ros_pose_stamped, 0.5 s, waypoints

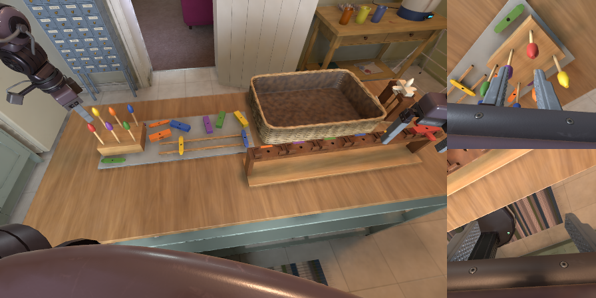R 495 -364 1176, 0 0 -100, 0 -100 0, 110. L 481 544 1092, 9 -8 -99, 51 86 -3, 33. Base. Head 12 54. Camera 127 17 1541, 57 12 -81, 21 -98 0
right_pose: {position: {x: 0.4952, y: -0.3635, z: 1.1760}, orientation: {x: 1.000, y: -0.001, z: -0.001, w: 0.001}}
right_gripper: {position: 0.1100}
left_pose: {position: {x: 0.4811, y: 0.5441, z: 1.0917}, orientation: {x: 0.264, y: 0.963, z: -0.029, w: 0.053}}
left_gripper: {position: 0.0329}
base: {forward: 0.0000, left: 0.0000, turn_left: 0.000}
head: {pan: 0.208, tilt: 0.946}

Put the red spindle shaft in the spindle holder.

right_pose: {position: {x: 0.4952, y: -0.3643, z: 1.1757}, orientation: {x: 1.000, y: -0.001, z: -0.001, w: 0.000}}
left_pose: {position: {x: 0.4809, y: 0.5645, z: 1.0697}, orientation: {x: 0.218, y: 0.974, z: -0.023, w: 0.058}}
base: {forward: 0.0001, left: -0.0001, turn_left: 0.000}
